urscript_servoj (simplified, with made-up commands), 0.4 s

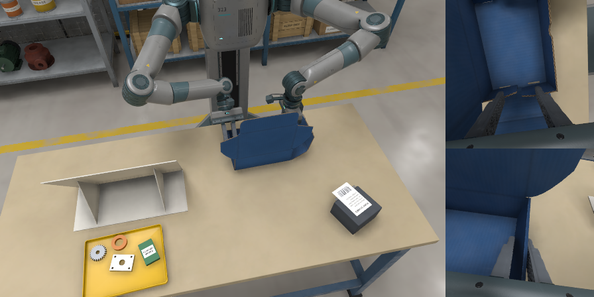R joints 81 29 -116 132 -157 89 -66, 555 -106 38, 67 2 -74, 2 -100 -1, 22. L joints 96 30 -110 109 89 -72 -11, 557 119 84, 0 -1 -100, -100 -1 0, 64. Torso joints 698. Base. Camera 1367 -258 1068, -62 9 -78, 18 98 -4
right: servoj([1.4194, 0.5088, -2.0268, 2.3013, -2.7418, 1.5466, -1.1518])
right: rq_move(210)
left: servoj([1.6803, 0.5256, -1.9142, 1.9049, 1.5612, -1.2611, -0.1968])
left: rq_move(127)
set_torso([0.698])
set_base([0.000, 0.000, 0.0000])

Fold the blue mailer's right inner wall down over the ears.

right: servoj([1.4123, 0.5108, -2.0337, 2.2887, -2.7500, 1.5397, -1.1544])
right: rq_move(254)
left: servoj([1.6649, 0.5284, -1.9256, 1.9074, 1.5428, -1.2504, -0.1925])
left: rq_move(143)
set_torso([0.697])
set_base([0.000, 0.000, -0.0005])
